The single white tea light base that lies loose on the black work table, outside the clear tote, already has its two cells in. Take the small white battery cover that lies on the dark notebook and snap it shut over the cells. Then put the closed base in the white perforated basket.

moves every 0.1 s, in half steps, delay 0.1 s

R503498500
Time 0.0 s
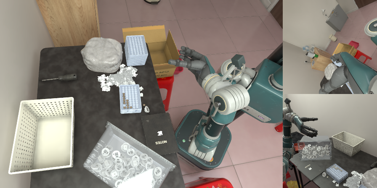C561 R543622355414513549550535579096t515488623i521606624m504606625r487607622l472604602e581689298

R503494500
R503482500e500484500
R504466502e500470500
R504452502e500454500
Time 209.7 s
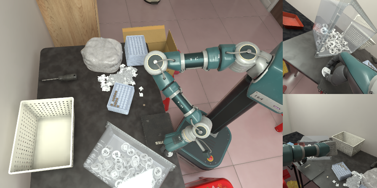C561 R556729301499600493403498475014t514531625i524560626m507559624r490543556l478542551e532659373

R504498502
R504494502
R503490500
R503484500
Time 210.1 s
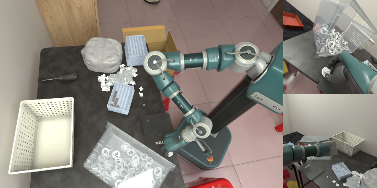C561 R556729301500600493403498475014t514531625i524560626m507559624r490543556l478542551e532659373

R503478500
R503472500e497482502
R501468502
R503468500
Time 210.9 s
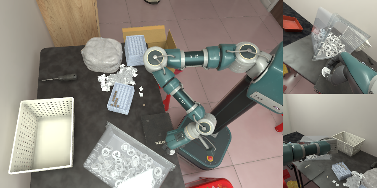C561 R556720301499600493403498475014t514531625i524560626m507559624r490543556l478542551e531655374

hold
R491482511501500502500
R479464522504500502500
R467446536505502504500
R458440545508502504500
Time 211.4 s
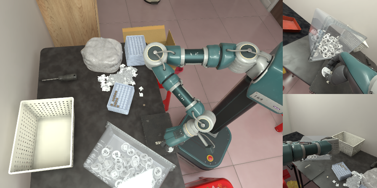C561 R553715304499600495403497475014t514531625i524560626m507559624r490543556l478542551e531652378

R446438554506504508500
R435444560504502512500
R428450564499502516500
R422454566497502517500
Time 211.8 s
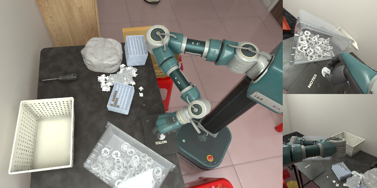C561 R540704316492600498403492476014t514531625i524560626m507559624r490543556l478542551e532646394

R419456566496502518500
R417458565497502520500
R415458564497502520500
R413458561496504518500
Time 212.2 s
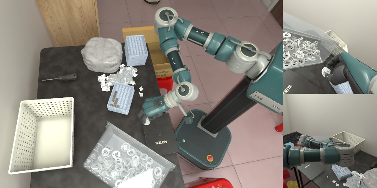C561 R523695329480598496405480478014t514531625i524560626m507559624r490543556l478542551e541641415

R409458551496504518500e547492565
R406458541496504518500e536498546
R401460527497504517500e519502523
R396462514497506517500e501500504
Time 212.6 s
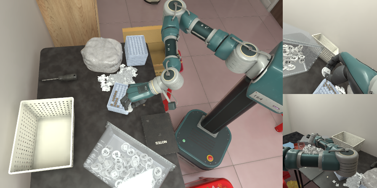C561 R503686339469595494407468481014t514531625i524560626m507559624r490543556l478542551e550639428

R393466499498506514500e487504485
R395466488498506514500
R393468479498506514500
R394468473498506514500
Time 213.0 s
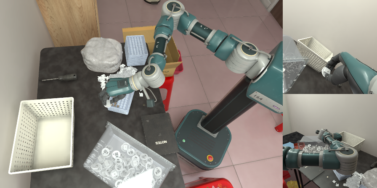C561 R481679339460591494410459485014t514531625i524560626m507559624r490543556l478542551e548639426

R393472471501504509500
R394472473504500505500
R393476479510494497500
R395480485517488490500
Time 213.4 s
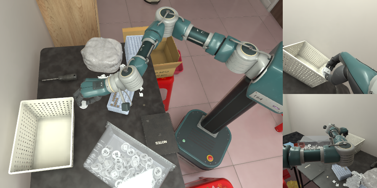C561 R458674333456590496411456486014t514531625i524560626m507559624r490543556l478542551e541640415

R408486493521484482500
R424492498522482479500
R437494501524480478500
R440496502524480478500
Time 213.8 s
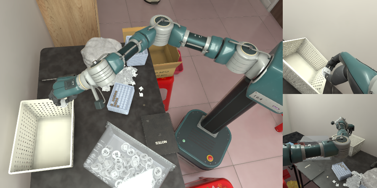C561 R440672333468595505409471470014t514531625i524560626m507559624r490543556l478542551e534640402

R444496501524480478500e479478399
R450496499520482480500
R463492500517486485500
R479498498513490491500
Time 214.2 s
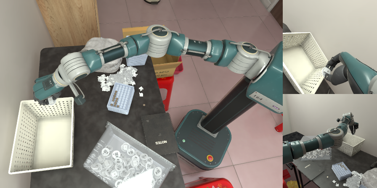C561 R429672334482597516411491455014t514531625i524560626m507559624r490543556l478542551e530636383

R493498500
R501498502502498499500
hold
hold
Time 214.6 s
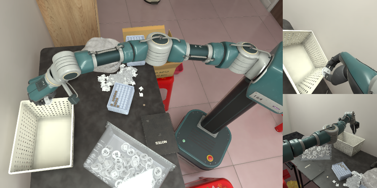C561 R426672334484597520413496451014t514531625i524560626m507559624r490543556l478542551e530634371

hold
hold
R507498500
R510498500
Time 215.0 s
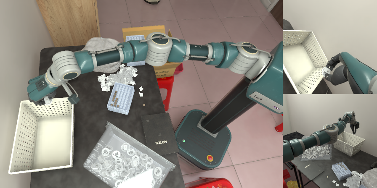C561 R426672334484597520413496452014t514531625i524560626m507559624r490543556l478542551e530634371

hold
R508498501
hold
hold
hold
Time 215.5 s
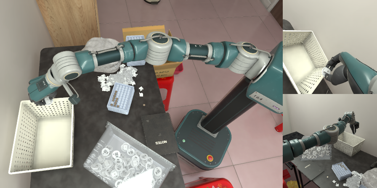C561 R427672333484597520413496452014t514531625i524560626m507559624r490543556l478542551e530634372

R506500501
R506508501e501512492
R506522501e501526492
R507536503e501540494
R507548503e501548494
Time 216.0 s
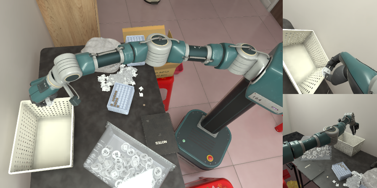C561 R427676333484597520413496452014t514531625i524560626m507559624r490543556l478542551e530636372

R506556501e501556494
R506550501e500552493
R506544501e501546492
R507538500e500544493
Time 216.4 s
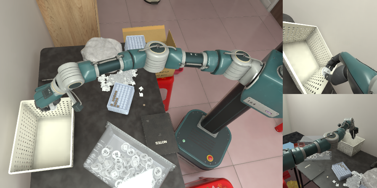C561 R427686334484597520413496452014t514531625i524560626m507559624r490543556l478542551e530647373

R506542501e500548490
R506546501e499550491
R504540499e500542490
R506528501e501532492
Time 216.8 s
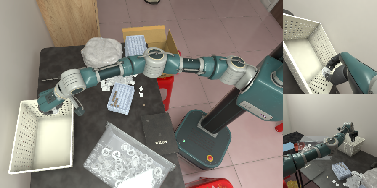C561 R427696334484597520413496452014t514531625i524560626m507559624r490543556l478542551e530656373

R506530501e501536492
R506538501e503546493
R506544501e500548493
R506542501e500544493
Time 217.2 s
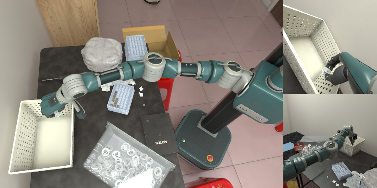C561 R427703334484597520413496452014t514531625i524560626m507559624r490543556l478542551e530663373

R506538501e500544493
R506532501e500540490
R506524501e500536490
hold
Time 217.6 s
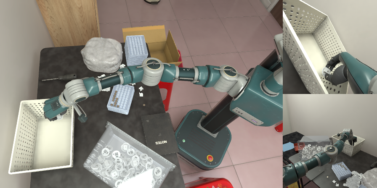C561 R427711334484597520413496452014t514531625i524560626m507559624r490543556l478542551e530672373

hold
R506498501
hold
hold
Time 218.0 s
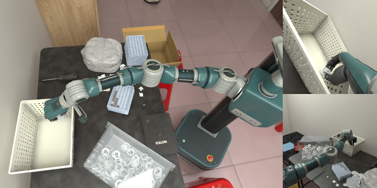C561 R427712334484597520413496452014t514531625i524560626m507559624r490543556l478542551e530674372

hold
R497510502504496502500
R490522503505490504500
R487532502508486504500
R487532502508484504500
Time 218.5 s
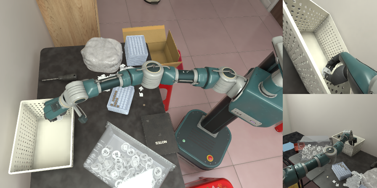C561 R426714334483596521414496449014t514531625i524560626m507559624r490543556l478542551e530675370

R490528503506488505500
R495524504505492504500
R501518504
R506516501501498502500
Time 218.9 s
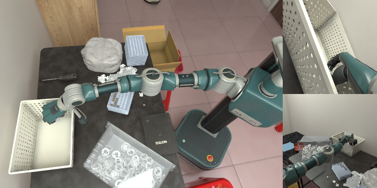C561 R422720334478595524419496442014t514531625i524560626m507559624r490543556l478542551e530677362

R508514501
R508516504
R507514503
R507512500
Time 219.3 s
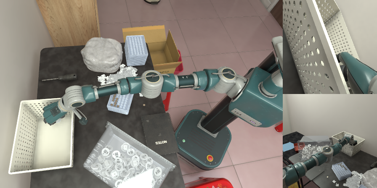C561 R422724335478594524419496441014t514531625i524560626m507559624r490543556l478542551e530679361

R510506500
hold
hold
R508498501
